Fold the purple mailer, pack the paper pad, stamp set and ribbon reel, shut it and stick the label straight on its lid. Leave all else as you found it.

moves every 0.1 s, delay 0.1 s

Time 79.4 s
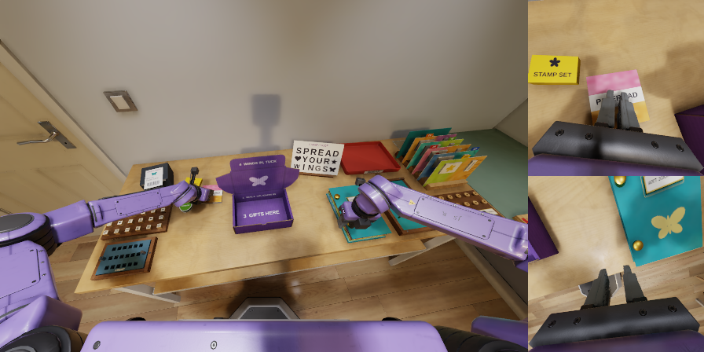C550 R570644316500600509600500499028e631573255 L437669367517580557596500471012e381584281 E500550

L494506455
L497506455497499500500
L501506455496497501500
L505506455495495501500
L508507455494493501500
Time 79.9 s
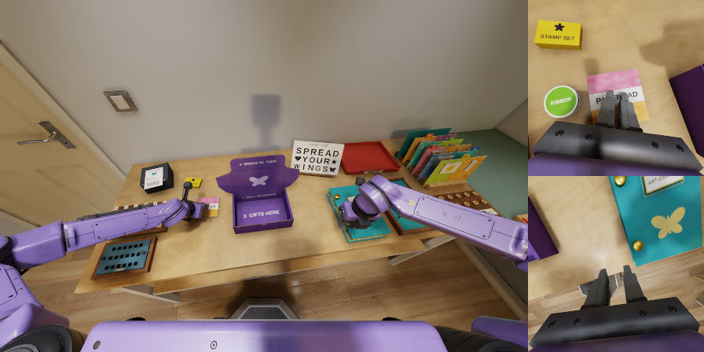C550 R570644316500600509600500499028e631573255 L436669348516581557596500473012e373583270 E500550

L509507454494493501500
L509506454494493501500
L509506454494493501500
L509506454494493500500
L509506457494493500500
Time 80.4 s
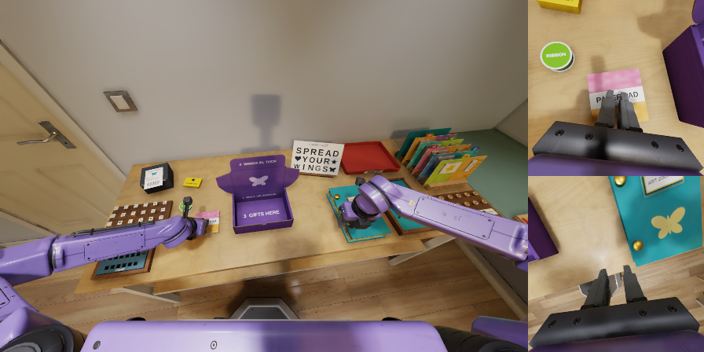C550 R570644316500600509600500499028e631573255 L439669330509584553598500483012e371583264 E500550

L506506468
hold
hold
hold
R499500500500500500472 L500499497498500500488
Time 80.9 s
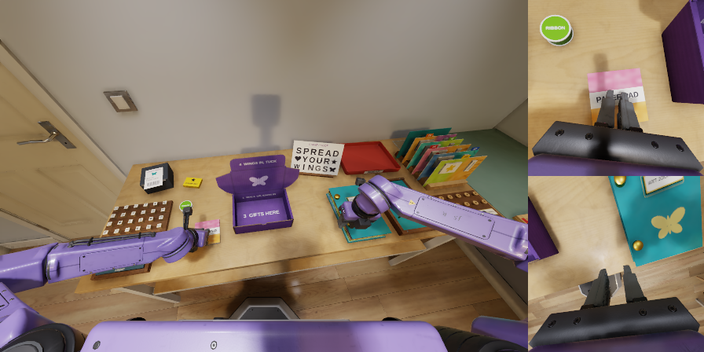C550 R570644316500600509600500499028e631573255 L441670321507586551599500487012e370583262 E500550

R496499500 L500492497
R478495502501499501500 L500486498
R458491504502498502500 L499482500
R442489505503497502500 L496484500498498499500
R436489505503496502500 L492487499497496498500
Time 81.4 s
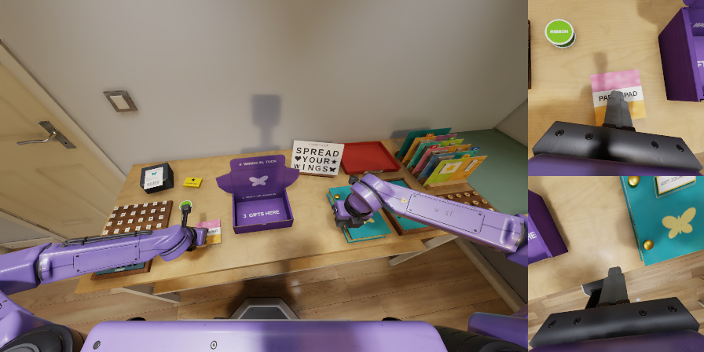C550 R562642317499599511600501500000e629572260 L441665320506587550599500487000e369582261 E500550

R435491504503496502500 L489489499495495497500
R435494504503496503500 L486491499495494497500
R435497504503497503500 L485493499495494497500
R435498505503497504500e458505546 L484495499495494497500
R435499505503497503500 L483496498494494497500
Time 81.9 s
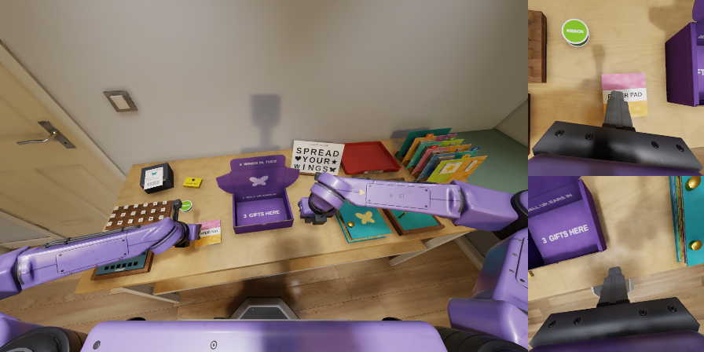C550 R534639319495599515600504506000e616569282 L436661320506590544600495496000e367579255 E500550

R434500505503497504500 L483496498494495497500
R435500505504497503500 L483496499495495497500
R435500505504496503500 L484496499495495497500
R435501504504496503500 L485497499495494497500
R435504505503496503500 L487497498495495497500
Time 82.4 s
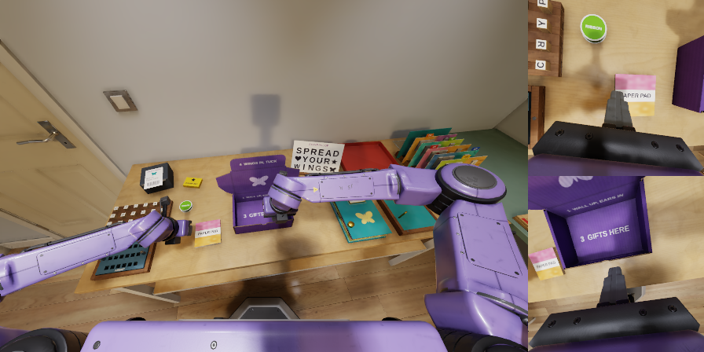C550 R506639321491598519599507511000e596571299 L429659319507593537599491504000e366577248 E500550

R436510505503497504500 L489498499496496498500
R438517505503497503500 L492498499498498498500
R441525504504497503500 L495499499498498499500
R445531505504496503500 L496499499
R449535505504496503500 L496499499498498499500
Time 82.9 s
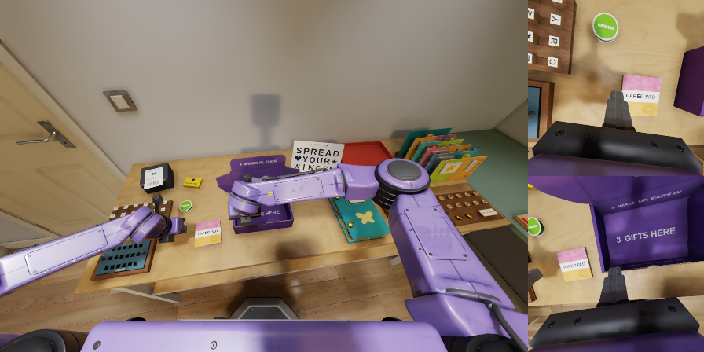C550 R481644323487597522598510516000e571575307 L425658319508594533599488509000e365577244 E500550

R455535505503497503500 L495499500
R465528503502498503500 L495499500499498499500
R477519502502499502500 L496499500499498499500
R489510502 L497499500
L499499500
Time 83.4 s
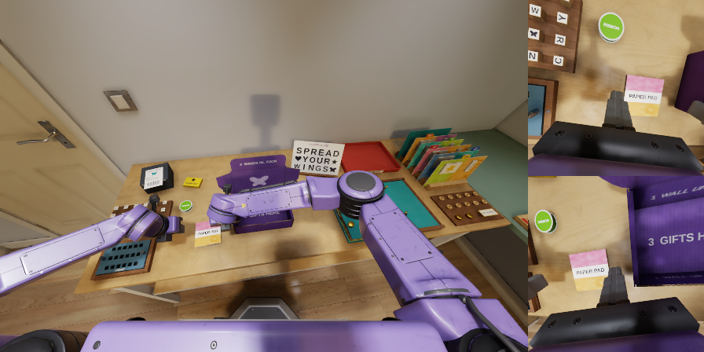C550 R463657325482595525597513520000e555584307 L423658318509595531598487513000e365576243 E500550

R500501501
hold
hold
R497514499500499500500 L508513499
R494527497500498500500 L515527499500499500500
R494541497 L516541499
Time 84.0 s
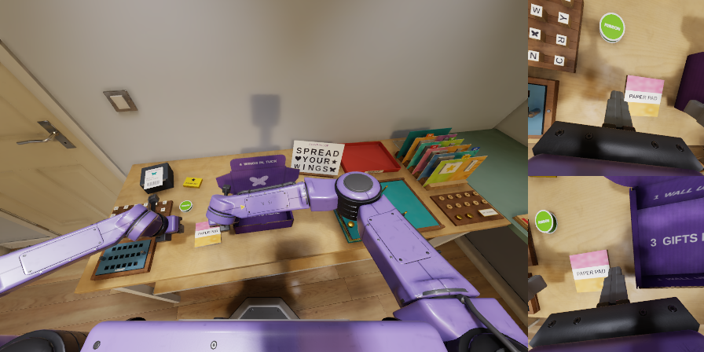C550 R462658325482595526597513521000e553586307 L423658319509595531598486513000e365576244 E500550

R495542498 L511542500
R493531498 L509530501
R489515497 L511515501
R490503497 L510503501500500500500
R494498498 L506498500
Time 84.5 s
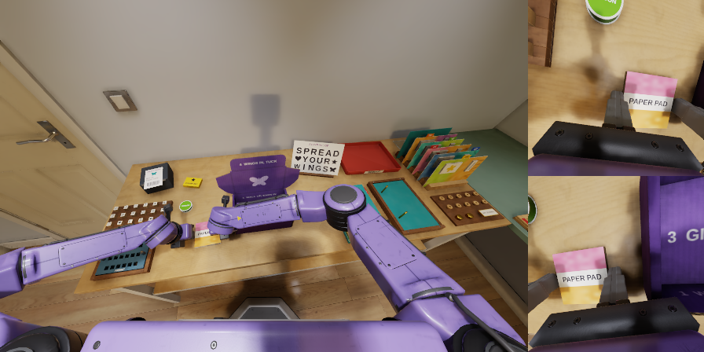C550 R459673323482595526597513522000e548594304 L429673318509595531598486514000e367579255 E500550

R496490499 L504490500
R496480499 L504480501
R496471499 L504472501
R497471498 L504471500
R497479498 L504479499
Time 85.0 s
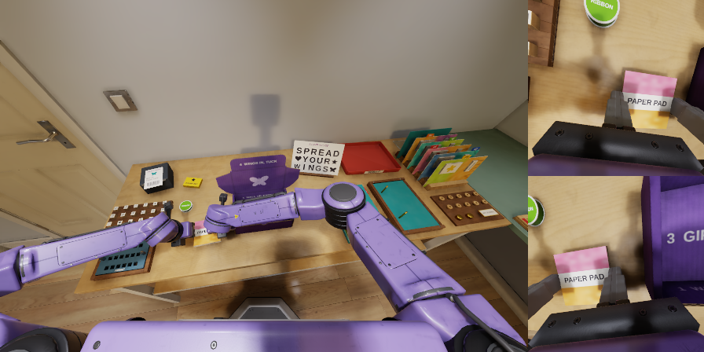C550 R458668324483595526597512521000e548591305 L429668318507595531598488515000e367578254 E500550

hold
R496495499
hold
hold
hold
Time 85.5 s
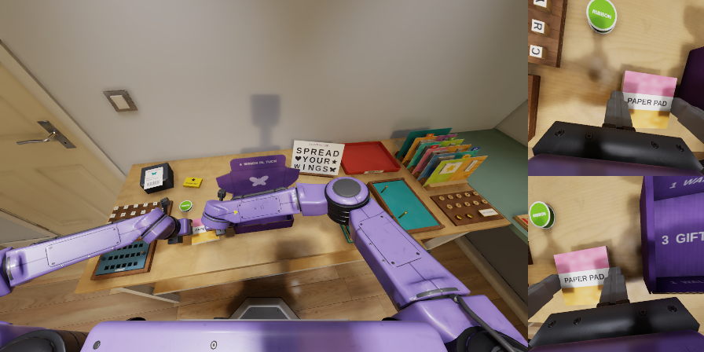C550 R458663324483595526597512522000e548588305 L429663318507595531598488515000e367578252 E500550

R498481499 L505481501
R502465500 L509464503
R513458505500500502500 L520457508
R527465509 L534465512500502499500e506498525
R539478515499501502500 L546479517
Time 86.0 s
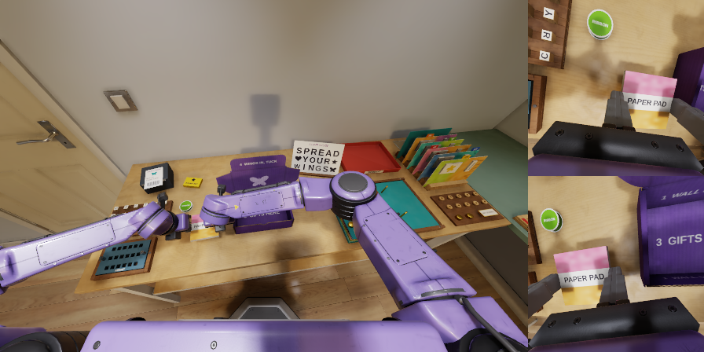C550 R460655324483595526597512521000e551583307 L431654319507595531598488515000e367576251 E500550

R545488518 L552489520
R547494519499501501500 L554495521501502498500
R547496518 L555496521501503498500
R548497518500501501500 L555496520
R548498517 L555497520e536506550
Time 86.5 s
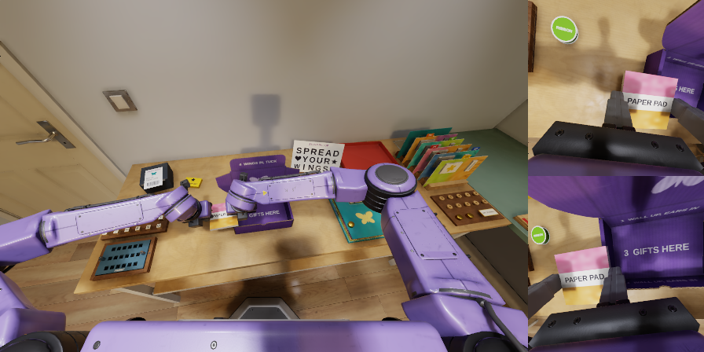C550 R479649332483595527597512519000e570579307 L450649327508595530598488513000e374576272 E500550

R548499518e545502488 L555498521501502499500
R548501518499500501500e541501487 L555501521
R546506518499501501500e540504485 L553506520501503498500
R543513516 L550512519
R534525512 L541524515501503498500
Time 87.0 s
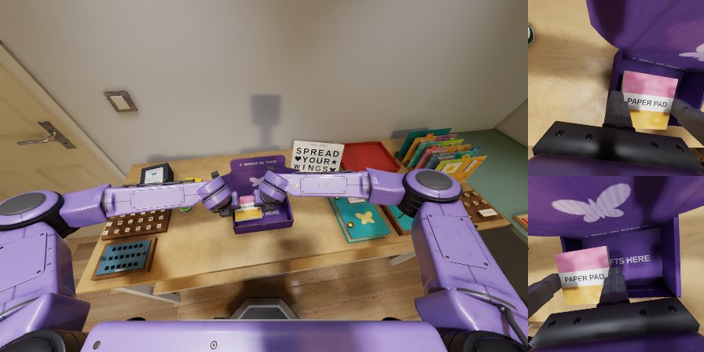C550 R501650340483595527598512518000e588579302 L472650336508595530599488511000e390579292 E500550

R524536508500500501500 L530535511
R511544504500500501500 L518544506
R502545501 L509546502
R497538499 L505538500
R496527498 L503527500
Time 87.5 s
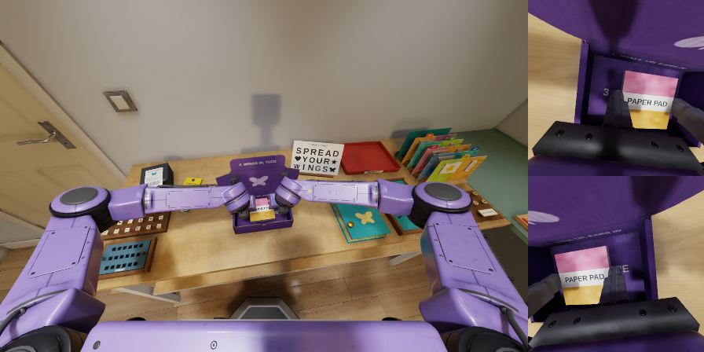C550 R512665344483595527598512516000e594586299 L483665340509595529599488510000e402587299 E500550

R497514498 L504513500
L504505500
R497501498
hold
hold
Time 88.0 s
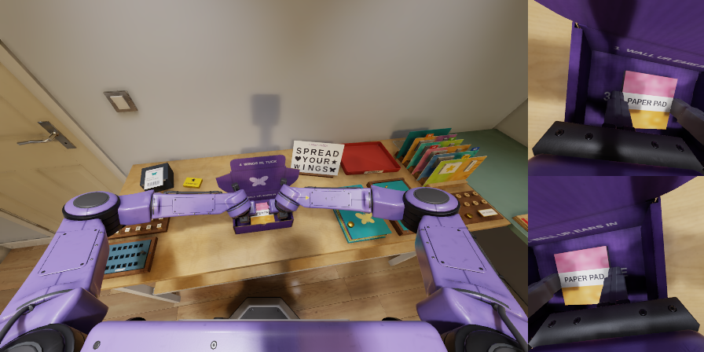C550 R512672344484595527598512516000e593589299 L483672340509595530599488510000e404591299 E500550

R502500500 L498500499
R507497500 L493496498
R508482500 L492478498
R506465500 L493457500
R504452499499501500500 L490444502501501501500
R507450496498502499500 L481445504501502502500
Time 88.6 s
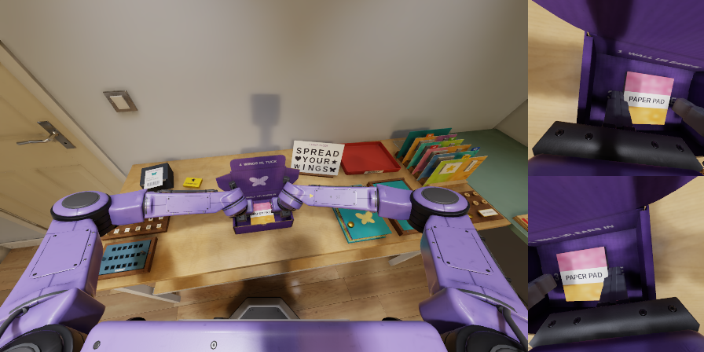C550 R514668344483595527598513517000e596586298 L481666340510595530599487509000e400587297 E500550

R517456492497502498500 L465460509501504502500
R528465486496503497500 L451475513500504502500
R538477482495503496500e530487480 L441490517500504503500
R544485478495504496500e532489476 L439498519501504503500
R547492477495504496500e533494472 L440502522501504503500
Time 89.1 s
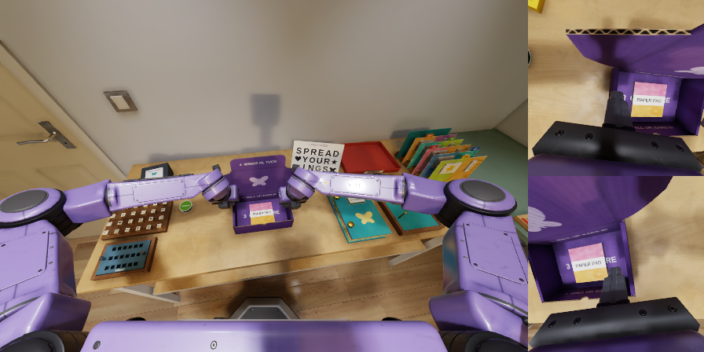C550 R522650340486596524599511513000e604576294 L466650344509595531599489504000e388577290 E500550

R549495477495504496500e532493470 L441503525501504503500
R549496477495504496500 L442503528501504503500
R549497476495504496500 L442504529501504503500
R548496476495504496500 L443504531501504503500
R548497476495504496500 L444503532501504503500
